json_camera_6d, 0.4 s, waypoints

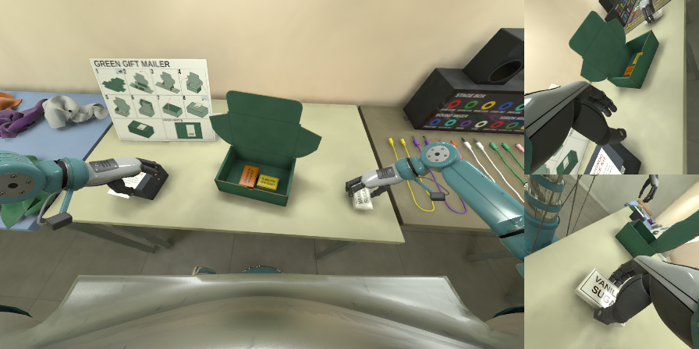R 339 66 598, 0 54 84, -99 -10 6, 54, tips 15 11 124, 21 80 125, 4 80 125. L -315 28 475, 0 42 91, -70 64 -30, 37, tips 15 -21 124, 21 -73 125, 4 -73 125. Base. Head 0 57. Camera 566, 0 -54 -84
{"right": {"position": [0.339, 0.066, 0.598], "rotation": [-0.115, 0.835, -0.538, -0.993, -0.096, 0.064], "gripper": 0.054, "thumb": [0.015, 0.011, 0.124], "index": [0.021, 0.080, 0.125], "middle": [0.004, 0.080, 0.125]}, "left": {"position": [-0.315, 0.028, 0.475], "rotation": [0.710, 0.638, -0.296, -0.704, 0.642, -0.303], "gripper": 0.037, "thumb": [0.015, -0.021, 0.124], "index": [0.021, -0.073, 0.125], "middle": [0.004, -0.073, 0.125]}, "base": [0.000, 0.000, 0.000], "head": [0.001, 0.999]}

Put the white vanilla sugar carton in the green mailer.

{"right": {"position": [0.339, 0.006, 0.505], "rotation": [-0.116, 0.835, -0.538, -0.993, -0.096, 0.064], "gripper": 0.039, "thumb": [0.015, 0.019, 0.123], "index": [0.021, 0.075, 0.125], "middle": [0.004, 0.078, 0.125]}, "left": {"position": [-0.315, 0.028, 0.475], "rotation": [0.710, 0.639, -0.296, -0.704, 0.643, -0.303], "gripper": 0.037, "thumb": [0.015, -0.020, 0.124], "index": [0.021, -0.073, 0.125], "middle": [0.004, -0.073, 0.125]}, "base": [0.000, 0.000, 0.000], "head": [0.001, 0.999]}
